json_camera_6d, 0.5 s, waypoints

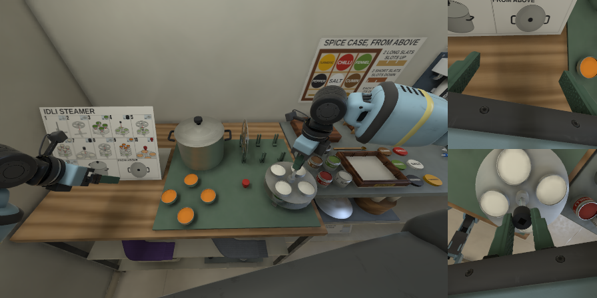R 243 46 515, 0 71 70, 71 -49 50, 24. L -390 85 497, 12 26 96, 97 16 -17, 110. Base. Head -12 45. Camera 574, 0 -71 -71
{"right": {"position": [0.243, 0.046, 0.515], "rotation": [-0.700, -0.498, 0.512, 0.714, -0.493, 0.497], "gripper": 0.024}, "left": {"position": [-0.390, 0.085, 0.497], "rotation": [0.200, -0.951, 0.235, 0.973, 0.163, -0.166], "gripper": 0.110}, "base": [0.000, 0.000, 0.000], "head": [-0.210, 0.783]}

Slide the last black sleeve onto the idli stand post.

{"right": {"position": [0.244, 0.056, 0.524], "rotation": [-0.699, -0.497, 0.514, 0.715, -0.492, 0.496], "gripper": 0.000}, "left": {"position": [-0.391, 0.085, 0.497], "rotation": [0.199, -0.951, 0.236, 0.973, 0.163, -0.166], "gripper": 0.110}, "base": [0.000, 0.000, 0.000], "head": [-0.211, 0.783]}
